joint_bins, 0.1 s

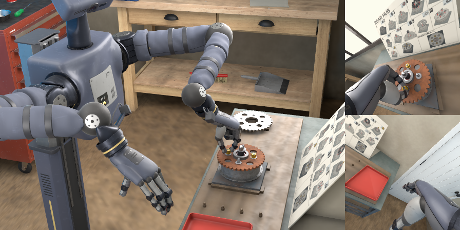R joints 5 107 4 118 -90 58 -146, 468 -396 1105, 0 0 -100, 100 0 0, 96, tips 15 -12 123, 21 106 124, 4 106 125, -13 107 122, -28 104 102. L joints 99 21 -105 110 64 -98 128, 507 74 969, 0 -1 -100, -79 -62 0, 2, tips 15 -35 124, 16 -58 125, 6 -45 63, -10 -43 56, -22 -42 51. Torso joints 692. Base. Camera 939 -1207 1826, -38 79 -48, 91 42 -4

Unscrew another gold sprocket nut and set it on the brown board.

127 129 129 128 128 128 128 255 128 128 128 128 128 128 128 128 128 128 128 128 128 128 128 133 117 121 110 153 122 158 0 128 128 128 128 128 128 128 128 128 128 128 128 128 128 128 128 128 128 128
